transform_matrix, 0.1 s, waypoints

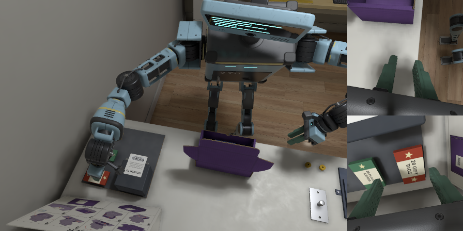R 624 -563 934, -4 -30 -95, 99 -13 0, 74. L 444 182 949, 2 -54 -84, -96 23 -17, 26. Base. Camera 924 -173 1812, -54 -12 -83, -11 99 -7
right matrix: 0.126 0.991 -0.040 0.624 0.944 -0.132 -0.301 -0.563 -0.304 0.000 -0.953 0.934; gripper: 0.074
left matrix: -0.281 -0.959 0.024 0.444 -0.814 0.225 -0.536 0.182 0.509 -0.170 -0.844 0.949; gripper: 0.026
base: 0.000 0.000 0.000

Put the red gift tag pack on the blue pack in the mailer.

right matrix: 0.128 0.991 -0.038 0.633 0.942 -0.133 -0.310 -0.583 -0.312 0.004 -0.950 0.909
left matrix: -0.284 -0.959 0.024 0.444 -0.815 0.228 -0.533 0.183 0.506 -0.171 -0.845 0.949
